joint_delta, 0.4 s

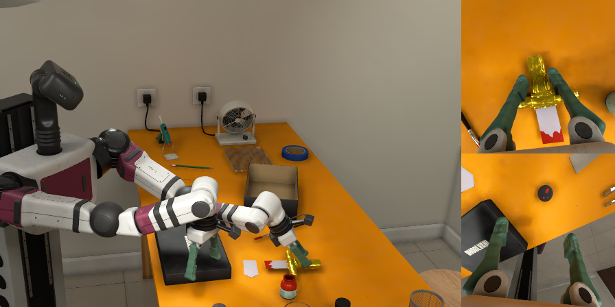R joints 87 -4 32 -164 112 -152, 535 50 883, 0 0 -100, 0 -100 0, 100. L joints 61 16 41 -6 -75 41, 683 354 796, 46 34 -82, 59 -81 0, 36. Torso joints 593. Camera 1253 -1008 1761, -48 78 -40, 85 53 3

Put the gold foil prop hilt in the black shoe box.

R499500501500500500500 L514500434498552506516
